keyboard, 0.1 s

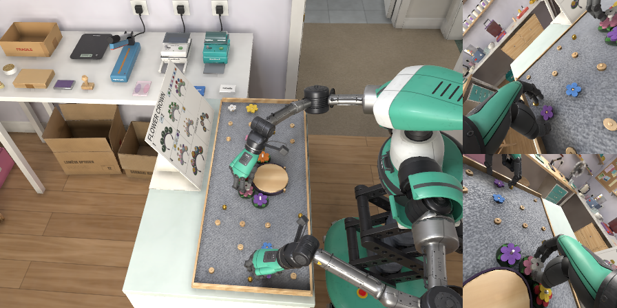R -1 1139 827, -1 100 0, -66 -1 -75, 22, tips 15 28 124, 24 66 125, 6 64 125, -11 43 56, -22 41 51. L 50 1144 518, 1 100 0, 97 -1 -24, 51, tips 14 -13 124, 24 -80 125, 6 -80 126, -10 -40 66, -21 -39 59. Base. Camera 1190, -3 76 65, 100 5 0

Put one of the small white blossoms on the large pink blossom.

R> a1 f1 x15 L> x1
